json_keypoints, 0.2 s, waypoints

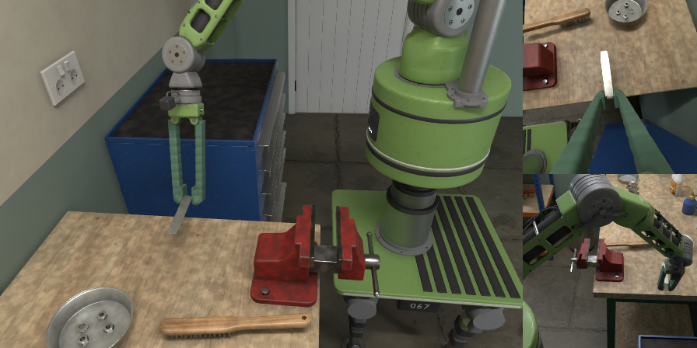R 658 367 68, 0 38 -92, 100 0 0, 16. Camera 365 1062 646, 13 -80 -58, -99 -13 -5
{"arm": {"points": [657.7, 321.0, 178.3, 639.9, 367.2, 67.5, 676.3, 367.0, 67.6]}}

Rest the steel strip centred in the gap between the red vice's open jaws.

{"arm": {"points": [658.3, 320.4, 178.6, 648.7, 367.0, 68.0, 668.7, 366.9, 68.0]}}
